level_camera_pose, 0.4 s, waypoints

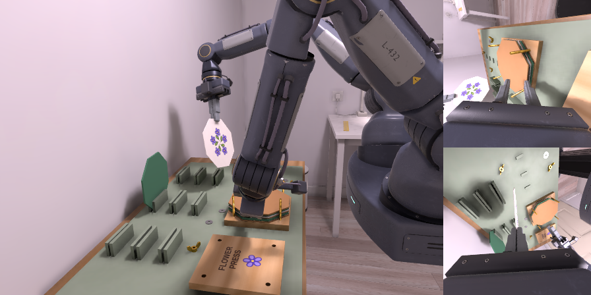R -30 193 1011, 4 90 -44, 82 -28 -49, 1. L 64 339 691, 5 63 78, -22 77 -60, 30. Base. Camera 1252, -1 28 96, 100 5 0
R492548503504590456582472451001 L516585423505563578478577440030 B500500500

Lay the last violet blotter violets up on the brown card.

R509551490502571429557441442000 L505569426510573567441559445030
